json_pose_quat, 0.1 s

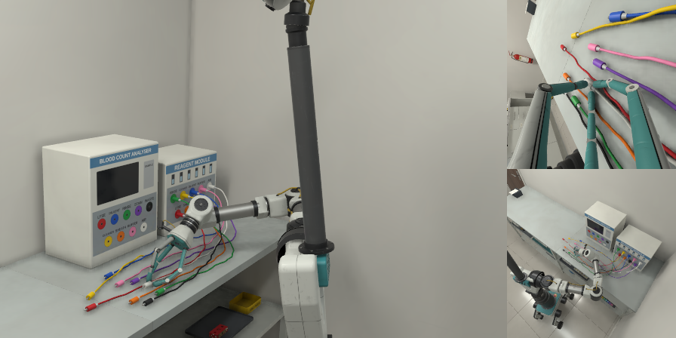R 531 -219 916, 32 72 -61, -25 -56 -79, 14, tips 0 -15 199, 11 4 199, -13 7 199. Base. Camera -2 1280 1660, 15 -96 -23, -98 -17 6
{"arm": {"position": [0.531, -0.219, 0.916], "rotation": [0.431, -0.878, 0.188, -0.093], "gripper": 0.014, "thumb": [0.000, -0.015, 0.199], "index": [0.011, 0.004, 0.199], "middle": [-0.013, 0.007, 0.199]}, "base": [0.000, 0.000, 0.000]}

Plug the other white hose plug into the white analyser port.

{"arm": {"position": [0.531, -0.219, 0.914], "rotation": [0.430, -0.878, 0.188, -0.091], "gripper": 0.023, "index": [0.019, 0.015, 0.202], "middle": [-0.013, 0.008, 0.200]}}
